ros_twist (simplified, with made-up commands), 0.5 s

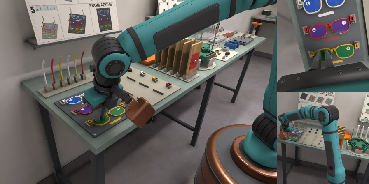R 790 167 785, 20 -17 -96, -64 -76 0, 12. Camera 668 658 1173, 0 -86 -51, -100 -4 6

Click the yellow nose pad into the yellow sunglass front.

twist: {linear: {x: -0.032, y: -0.053, z: 0.080}, angular: {x: 0.09, y: 0.00, z: -0.27}}
gripper: {position: 0.033}
